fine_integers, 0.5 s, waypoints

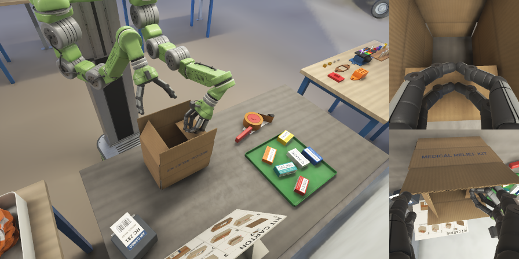R 541 -24 324, 53 8 -84, 6 99 13, 126, tips 19 -74 147, 18 74 147, -18 74 147, -18 -74 146. L 654 61 210, -8 -56 -83, -99 14 0, 0, tips 19 8 143, 18 -5 142, -18 -6 142, -18 8 143. Base. Camera 1141 -356 910, -50 46 -73, 62 78 7
54125,-2422,32414,1249,25796,1496,12610,1885,-7435,14681,1842,7431,14673,-1842,7378,14652,-1842,-7429,14643,65421,6148,20974,17326,-19959,5328,0,1862,834,14340,1842,-476,14245,-1842,-574,14239,-1842,774,14267,0,0,0

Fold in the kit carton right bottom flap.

54291,-2507,32329,1195,25831,1507,12609,1882,-7336,14607,1842,7426,14607,-1842,7436,14675,-1842,-7406,14623,65550,6116,20782,17339,-19976,5323,1554,1862,1534,14640,1842,-1576,14645,-1842,-1718,14702,-1842,1649,14697,32,-28,-1
